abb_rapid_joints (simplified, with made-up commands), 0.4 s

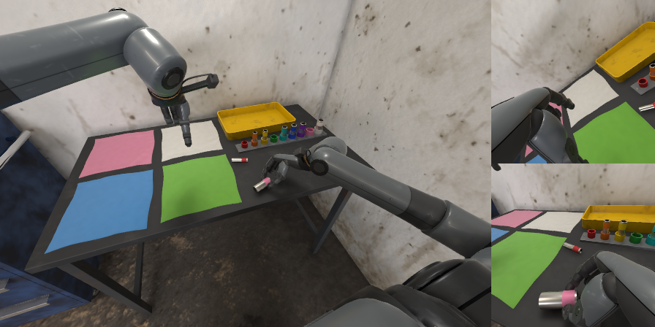R joints -9 67 -1 125 75 -50 45, 502 -269 831, -6 62 -79, 99 -5 -11, 9, tips 15 27 123, 25 61 125, 6 45 64, -13 42 57. L joints 103 41 -77 80 -105 78 -116, 605 -49 1024, 0 0 -100, -100 0 0, 71, tips 17 13 122, 29 -105 124, 6 -44 75, -13 -40 67. Torso joints 550. Base. Camera 128 -33 1311, 68 -28 -68, -38 -92 0
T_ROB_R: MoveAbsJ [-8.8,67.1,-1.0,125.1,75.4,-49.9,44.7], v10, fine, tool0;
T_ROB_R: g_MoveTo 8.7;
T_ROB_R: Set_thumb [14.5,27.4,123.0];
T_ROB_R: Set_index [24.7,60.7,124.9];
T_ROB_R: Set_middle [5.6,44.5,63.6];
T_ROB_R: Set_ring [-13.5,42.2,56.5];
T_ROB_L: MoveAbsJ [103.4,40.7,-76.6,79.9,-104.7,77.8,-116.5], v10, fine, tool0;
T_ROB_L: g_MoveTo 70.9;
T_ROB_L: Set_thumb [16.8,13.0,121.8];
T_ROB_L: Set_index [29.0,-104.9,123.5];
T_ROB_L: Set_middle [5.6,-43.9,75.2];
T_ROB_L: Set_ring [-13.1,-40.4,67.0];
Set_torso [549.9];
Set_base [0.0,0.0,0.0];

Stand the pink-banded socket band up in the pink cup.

T_ROB_R: MoveAbsJ [-6.6,72.2,1.7,125.4,73.1,-54.0,47.0], v150, fine, tool0;
T_ROB_R: g_MoveTo 0.0;
T_ROB_R: Set_thumb [21.1,52.7,114.3];
T_ROB_R: Set_index [22.7,36.9,113.9];
T_ROB_R: Set_middle [5.6,44.5,63.5];
T_ROB_R: Set_ring [-13.5,43.2,56.5];
T_ROB_L: g_MoveTo 71.0;
T_ROB_L: Set_thumb [16.8,12.6,122.0];
T_ROB_L: Set_index [29.1,-105.0,123.5];
T_ROB_L: Set_middle [5.6,-44.3,75.4];
T_ROB_L: Set_ring [-12.9,-39.6,67.1];
